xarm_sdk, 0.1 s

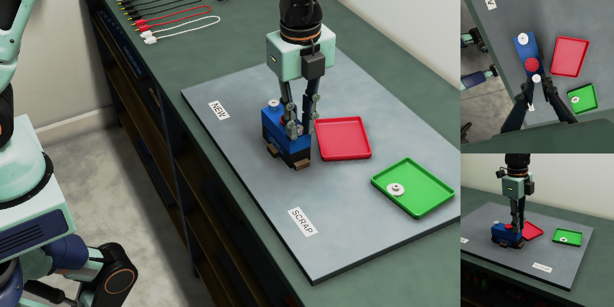R 514 -150 112, 0 0 -100, 100 -7 0, 20. Base. Camera 78 -808 761, 31 68 -67, 88 -47 -7
arm.set_servo_cartesian([514.2, -150.2, 112.4, 179.9, 0.0, 86.1])
arm.set_gripper_position(121)
base.move(0.0, 0.0, 0.0)

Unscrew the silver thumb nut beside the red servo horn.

arm.set_servo_cartesian([517.2, -149.7, 112.4, 180.0, 0.0, 112.7])
arm.set_gripper_position(62)
base.move(-0.3, 0.0, 0.0)
